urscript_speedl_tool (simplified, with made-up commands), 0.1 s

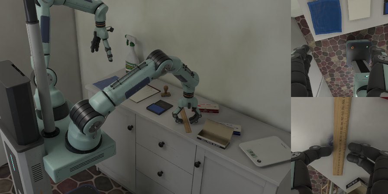R 249 1142 1642, 0 100 0, 100 0 8, 37, tips 0 -30 159, 15 29 160, -15 29 160. L -259 849 1951, 0 100 0, 62 0 -79, 152, tips 0 92 177, 15 -91 178, -15 -91 178. Camera 1149, 1 51 86, 100 -1 0

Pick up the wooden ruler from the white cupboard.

right: speedl(in_tool([0.000, 0.001, 0.017, 0.00, 0.00, 0.00]), a=5)
right: rq_move(193)
right: set_thumb([0.000, 0.000, 0.000])
right: set_index([0.000, 0.000, 0.000])
right: set_middle([0.000, 0.000, 0.000])
left: speedl(in_tool([0.000, 0.000, 0.000, 0.00, 0.00, 0.00]), a=5)
left: rq_move(0)
left: set_thumb([0.000, 0.000, 0.000])
left: set_index([0.000, 0.000, 0.000])
left: set_middle([0.000, 0.000, 0.000])
